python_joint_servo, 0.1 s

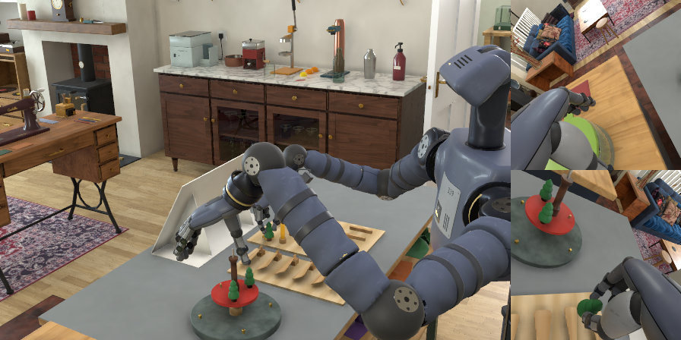R joints 17 52 -2 106 63 -79 -10, 513 -369 156, -3 -1 -100, 90 44 -3, 9, tips 15 28 124, 16 59 126, 7 45 63, -10 43 56, -22 42 51. L joints 80 41 -46 91 68 -93 19, 610 225 392, 0 0 -100, -94 34 0, 96, tips 15 12 123, 21 -106 124, 4 -106 125, -13 -107 122, -28 -104 102. Torso joints 778. Base. Camera 511 1236 930, 2 -94 -35, -100 -1 -3
right.servo_j([0.297, 0.903, -0.044, 1.841, 1.101, -1.385, -0.178])
right.gripper.move(0.009)
right.move_thumb(0.015, 0.028, 0.124)
right.move_index(0.016, 0.059, 0.126)
right.move_middle(0.007, 0.045, 0.063)
right.move_ring(-0.010, 0.043, 0.056)
right.move_little(-0.022, 0.042, 0.051)
left.servo_j([1.403, 0.723, -0.798, 1.590, 1.180, -1.624, 0.328])
left.gripper.move(0.096)
left.move_thumb(0.015, 0.012, 0.123)
left.move_index(0.021, -0.106, 0.124)
left.move_middle(0.004, -0.106, 0.125)
left.move_ring(-0.013, -0.107, 0.122)
left.move_little(-0.028, -0.104, 0.102)
torso.move(0.778)
base.move(0.000, 0.000, 0.000)

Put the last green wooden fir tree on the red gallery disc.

right.servo_j([0.488, 0.812, -0.206, 1.772, 1.085, -1.431, -0.230])
right.gripper.move(0.000)
right.move_thumb(0.017, 0.043, 0.120)
right.move_index(0.018, 0.045, 0.120)
right.move_little(-0.021, 0.042, 0.051)
left.servo_j([1.404, 0.723, -0.797, 1.589, 1.182, -1.624, 0.328])
